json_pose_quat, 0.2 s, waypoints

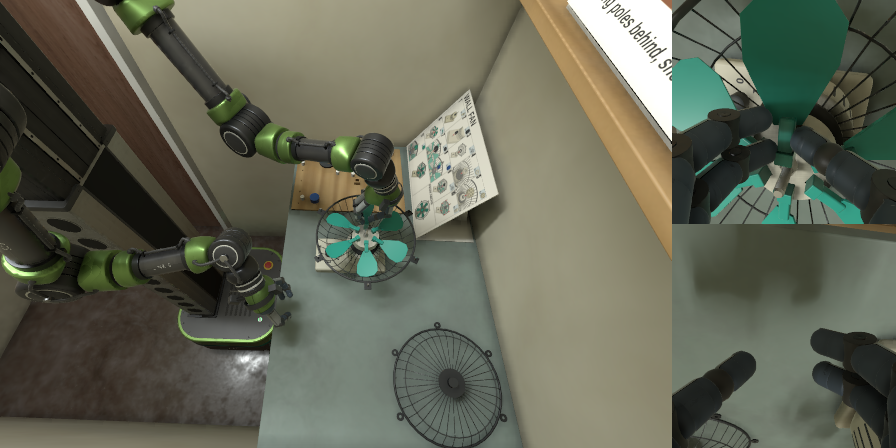R 374 -240 107, 34 7 -94, -21 98 0, 34, tips 0 -26 146, 12 25 146, -12 25 147. L 582 -16 180, -26 0 -97, 97 -2 -26, 9, tips 0 13 145, 12 -16 146, -12 -10 147. Base. Camera 508 -451 877, -1 51 -86, 100 3 0
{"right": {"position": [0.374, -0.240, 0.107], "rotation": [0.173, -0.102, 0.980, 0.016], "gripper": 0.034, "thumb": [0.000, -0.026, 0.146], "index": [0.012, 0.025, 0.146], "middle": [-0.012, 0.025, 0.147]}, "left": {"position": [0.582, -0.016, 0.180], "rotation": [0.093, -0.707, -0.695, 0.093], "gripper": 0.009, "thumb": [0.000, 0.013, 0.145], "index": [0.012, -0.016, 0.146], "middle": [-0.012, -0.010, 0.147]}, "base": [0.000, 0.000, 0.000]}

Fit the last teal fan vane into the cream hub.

{"right": {"thumb": [0.000, -0.027, 0.145]}, "left": {"position": [0.581, -0.015, 0.176], "gripper": 0.000, "thumb": [0.000, 0.004, 0.141], "index": [0.012, -0.010, 0.144], "middle": [-0.012, 0.000, 0.143]}}
